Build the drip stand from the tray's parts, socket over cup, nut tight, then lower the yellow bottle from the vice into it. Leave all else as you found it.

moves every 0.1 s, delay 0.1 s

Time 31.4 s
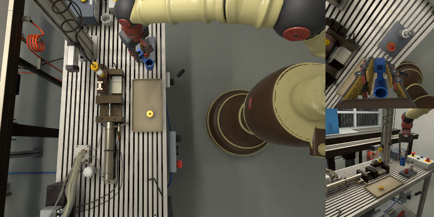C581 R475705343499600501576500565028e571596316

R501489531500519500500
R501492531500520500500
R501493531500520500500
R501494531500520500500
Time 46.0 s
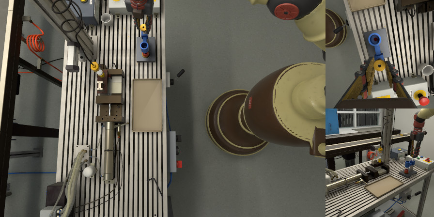C581 R479705371499600501401499514028e571600329

R501506499
R501506499
R501506499
R502506499
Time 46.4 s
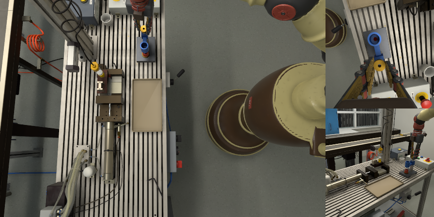C581 R478709371499600501401499514028e570602329

R502507499
R502505499
R502502499
hold
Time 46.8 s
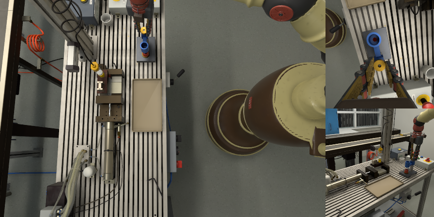C581 R478711371499600501401499514028e570603330

hold
R502501499500522500500
R502501499499544500500
R502501499499555500500
R502501499499556500500
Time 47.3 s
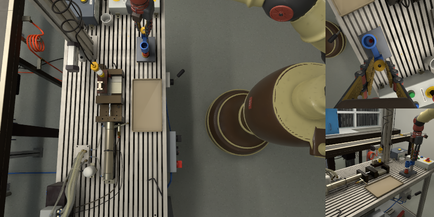C581 R478711371499600501409498542028e569603330

R502501499499557500500
R502501499499557500500
R502501499499556500500
R502501499499556500500
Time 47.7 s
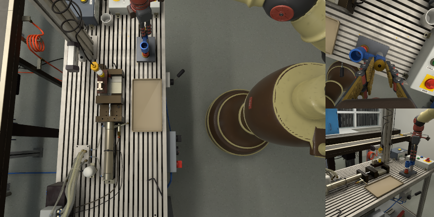C581 R478711371499600501466498594028e570603330

R502501499499556500500
R502501499499557500500
R502501499499557500500
R501501499499556500500
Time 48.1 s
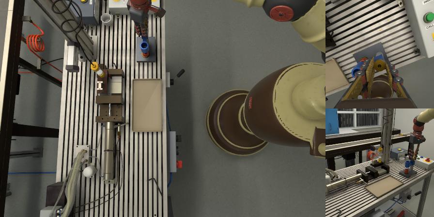C581 R478711371499600502543499590028e569603330

R501501499499556500500
R501500499499557501500
R501500499499557501500
R501500499499556501500
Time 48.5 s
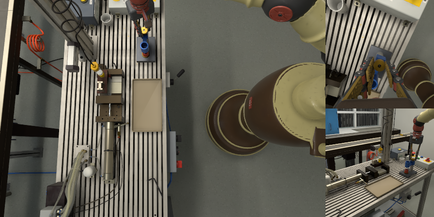C581 R479711371499600501595500532028e569603330

R501500499500556500500
R501500499500556500500
R501500499500557500500
R501500499499557501500
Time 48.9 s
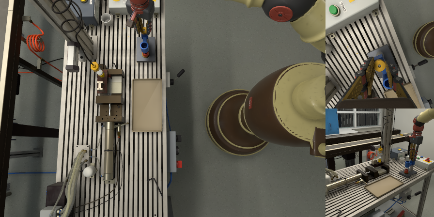C581 R479711371499600501589501455028e569603330

R501500500499556501500
R501500500499556500500
R501500500500557500500
R501500500500553500514
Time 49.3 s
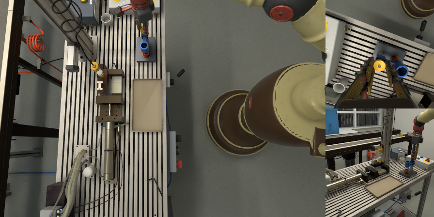C581 R479711370499600501531501405027e569603330

R501500500500534500510
R501500500500514500500
hold
hold
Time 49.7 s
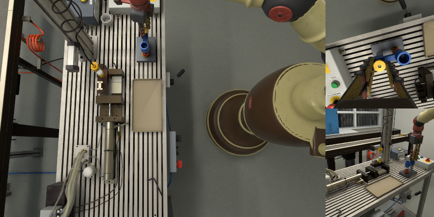C581 R478712371499600501481501402032e569604330

hold
hold
hold
hold
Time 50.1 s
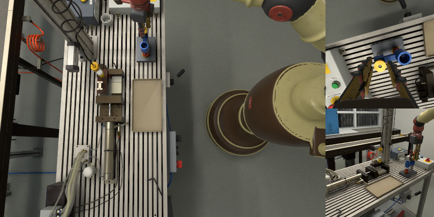C581 R479712371499600501481501402038e569603330

hold
R501498499500477500500
R502498499500454500500
R502498499500442500500
R501498499501442500500
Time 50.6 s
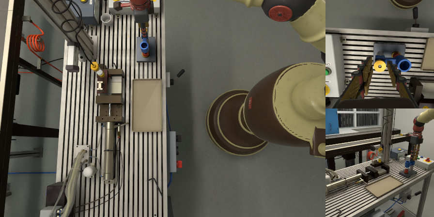C581 R479712371499600501522501402038e569603330

R501498499501442500500
R501498499501441500500
R501498499500441500500
R501498499500441500500
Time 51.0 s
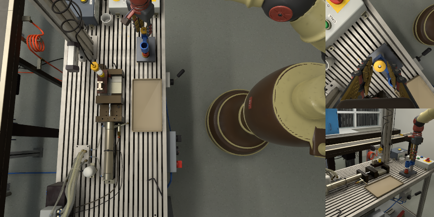C581 R479712371499600501587501451038e569603330

R501498499500442500500
R502498499501442500500
R502498499501442500500
R501498499501441500500
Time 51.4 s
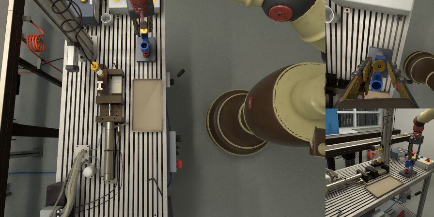C581 R479712371499600501595501531038e569603330

R501498499500441500500
R501499499500442500500
R501499499501442500500
R501498499501441500500
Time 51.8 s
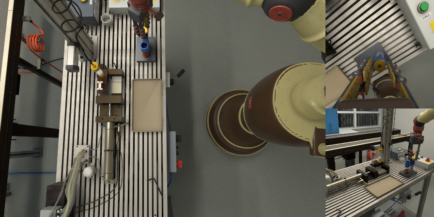C581 R479712371499600500541500591038e569604330

R501497499501441500500
R501498499501442500500
R501498499501442500500
R501498499500442500500
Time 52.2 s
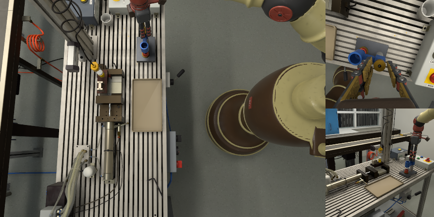C581 R479712371499600501460499591038e569603330

R501498499500441500500
R502499499501441500500
R502498499501442500500
R501498499501442500500
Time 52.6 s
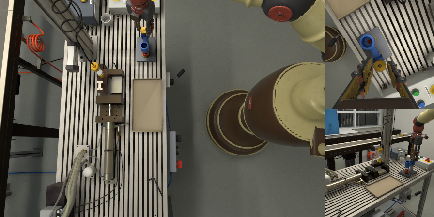C581 R479712371499600501405499531038e569604330

R501498499500442500500
R501499499500441500462
R501498499500441500500
R501498499501445501500
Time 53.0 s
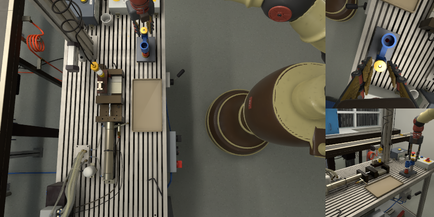C581 R479712371499600501413500451038e569604330

R501498499501465501500
R502498499500486500500
hold
hold
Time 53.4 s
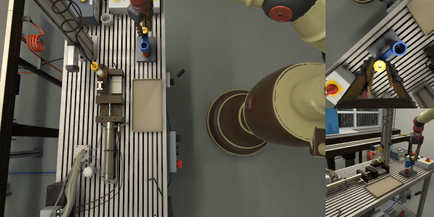C581 R478712371499600501441500419028e569604330

hold
hold
R501498499500523500500
R501498499500547500500
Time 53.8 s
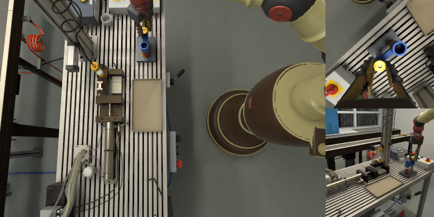C581 R478712371499600501439500421027e569604330

R501498499500558500500
R502498499500558500500
R502498500499558500500
R502498500499559500500
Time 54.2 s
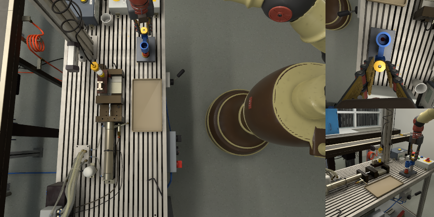C581 R478712370499600501401499489027e569604330

R502498500499559500500
R502497499500559500500
R502497499500559500500
R502497499500558500500
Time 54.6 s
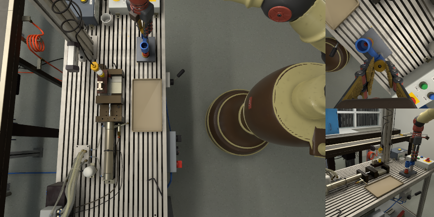C581 R478712370499600501426499567027e569604330

R502497500499558501500
R502497500499559501500
R502497500499559500500
R502497499500559500500
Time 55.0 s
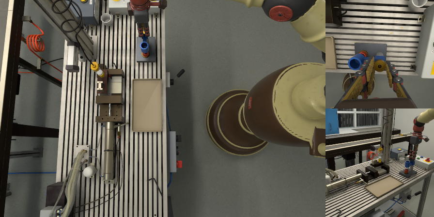C581 R478712371499600501500499600027e570603330

R502497499499558500500
R502497499499558500500
R502497499499559500500
R502497499499559500500
